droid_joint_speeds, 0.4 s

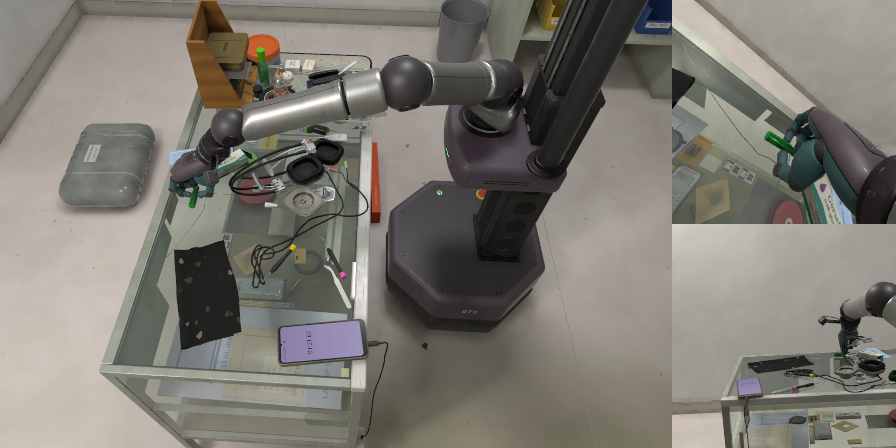R joints -40 64 -42 50 32 39 10, 752 272 745, 0 0 -100, 100 3 0, 5, tips 18 33 106, 18 60 107, 6 44 65, -10 42 57, -22 42 52. Torso joints 471. Camera 385 966 1631, 3 -58 -81, -100 -6 0

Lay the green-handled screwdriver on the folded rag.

[0.00, -0.06, -0.02, -0.05, -0.03, 0.10, 0.02, 0.98, 0.000, 0.000, 0.000, 0.000, 0.000, 0.000, 0.000, 0.000, 0.000, 0.000, 0.000, 0.000, 0.000, 0.000, 0.000, 0.000]
